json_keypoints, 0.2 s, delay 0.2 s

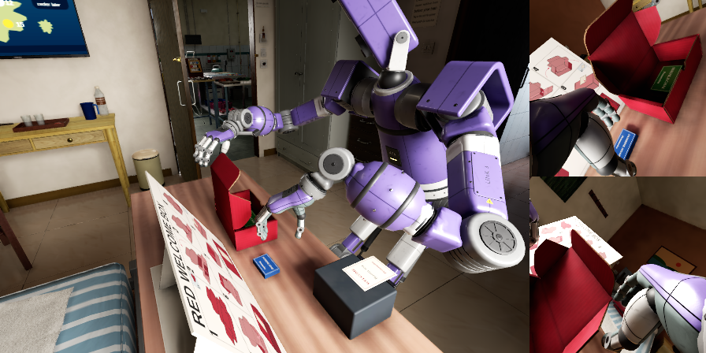R 599 -211 936, 51 27 -82, 61 56 56, 53, tips 15 13 124, 21 81 125, 4 81 125, -13 82 122. L 507 93 850, 7 1 -100, -85 53 -6, 67, tips 15 -6 124, 21 -88 125, 4 -88 125, -13 -88 121. Base. Camera 762 561 1254, -37 -82 -43, -91 42 -2
{"right": {"points": [537.9, -243.1, 1034.4, 576.6, -231.6, 915.6, 621.0, -190.2, 956.6], "thumb": [14.5, 12.7, 124.5], "index": [20.9, 80.9, 125.2], "middle": [4.0, 81.0, 125.1], "ring": [-12.6, 81.7, 121.5]}, "left": {"points": [498.7, 91.9, 970.1, 470.4, 115.8, 848.0, 544.1, 70.0, 852.9], "thumb": [15.4, -6.2, 124.3], "index": [20.6, -88.1, 125.3], "middle": [4.1, -87.9, 125.0], "ring": [-12.5, -88.3, 121.1]}, "base": [0.0, 0.0, 0.000]}

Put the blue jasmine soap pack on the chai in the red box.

{"right": {"points": [537.9, -243.1, 1034.3, 576.6, -231.6, 915.5, 621.0, -190.2, 956.6], "thumb": [14.6, 12.7, 124.5], "index": [20.6, 81.0, 125.2], "middle": [4.0, 81.1, 125.1], "ring": [-12.6, 82.2, 121.5]}, "left": {"points": [526.1, 92.3, 956.8, 488.2, 104.2, 835.5, 572.5, 82.8, 838.2], "thumb": [15.5, -5.9, 124.3], "index": [20.7, -88.8, 125.3], "middle": [4.1, -88.2, 125.0], "ring": [-12.6, -88.1, 121.1]}, "base": [0.0, 0.1, 0.000]}
